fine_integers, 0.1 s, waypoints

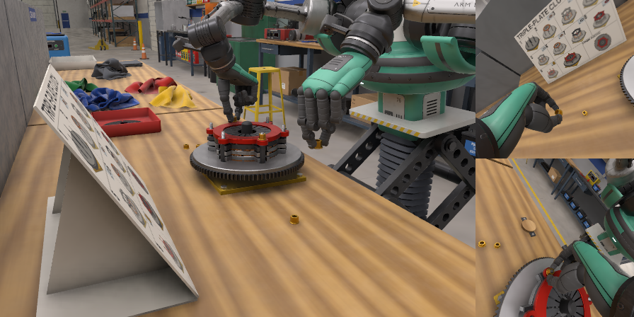R 446 -82 120, -1 1 -100, -86 -51 0, 5, tips 14 32 125, 16 59 126, 7 43 74, -10 40 66, -21 39 59. L 447 288 159, 0 -2 -100, -98 -17 0, 1, tips 15 -36 124, 16 -59 125, 7 -45 63, -10 -43 56, -22 -42 51. Base. Camera 796 820 342, -35 -88 -32, -93 37 -1
44601,-8209,11951,-27220,15532,186,458,1440,3152,12452,1593,5875,12569,652,4345,7441,-971,4014,6573,-2130,3866,5934,44689,28803,15926,23981,-20119,195,93,1491,-3616,12425,1567,-5894,12530,689,-4525,6277,-1029,-4271,5560,-2194,-4163,5065,0,0,0

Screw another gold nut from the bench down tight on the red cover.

44654,-8283,11944,-22465,21837,142,0,1597,4417,12096,1772,4834,12178,645,4346,7286,-971,4014,6323,-2079,3916,5684,44678,28744,15953,23981,-20121,191,1,1640,-4823,12021,1775,-4592,12086,686,-4532,6276,-1065,-4219,5612,-2077,-3982,5210,48,49,3
